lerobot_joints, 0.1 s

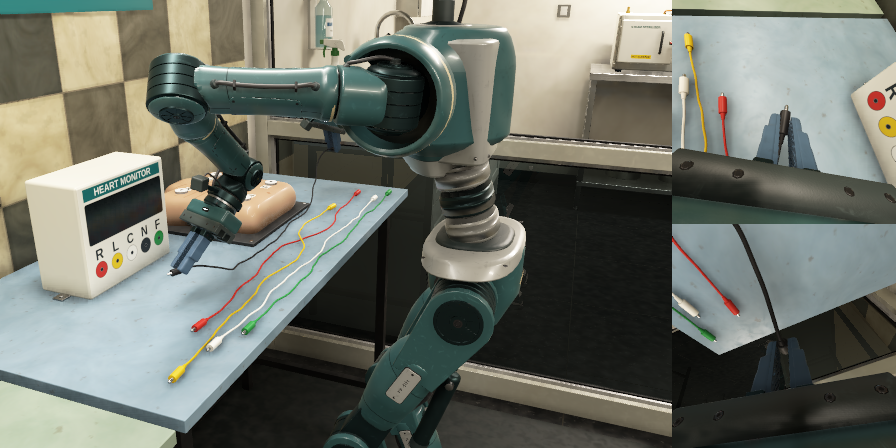R joints 38 66 -39 105 46 -106 -58, 424 -476 136, 4 -46 -89, 99 -12 11, 12. L joints 96 30 -132 113 60 -95 -20, 418 274 78, 26 66 -70, 93 -37 0, 12. Torso joints 418. Base. Camera -223 1132 538, 35 -87 -35, -93 -37 1
{"right_j1.pos": 37.5, "right_j2.pos": 66.4, "right_j3.pos": -38.6, "right_j4.pos": 105.0, "right_j5.pos": 46.5, "right_j6.pos": -106.0, "right_j7.pos": -57.7, "right_grip.pos": 11, "left_j1.pos": 95.9, "left_j2.pos": 29.7, "left_j3.pos": -131.6, "left_j4.pos": 113.3, "left_j5.pos": 59.9, "left_j6.pos": -94.9, "left_j7.pos": -20.3, "left_grip.pos": 11, "t1.pos": 418.2, "forward.pos": 0.0, "left.pos": 0.0, "turn_left.pos": 0.0}

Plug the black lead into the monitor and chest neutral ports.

{"right_j1.pos": 40.5, "right_j2.pos": 65.1, "right_j3.pos": -33.6, "right_j4.pos": 107.3, "right_j5.pos": 57.8, "right_j6.pos": -107.5, "right_j7.pos": -49.2, "right_grip.pos": 0, "left_j1.pos": 99.0, "left_j2.pos": 30.4, "left_j3.pos": -131.5, "left_j4.pos": 119.1, "left_j5.pos": 54.0, "left_j6.pos": -93.4, "left_j7.pos": -27.6, "left_grip.pos": 0, "t1.pos": 417.7, "forward.pos": 0.1, "left.pos": 0.0, "turn_left.pos": 0.0}
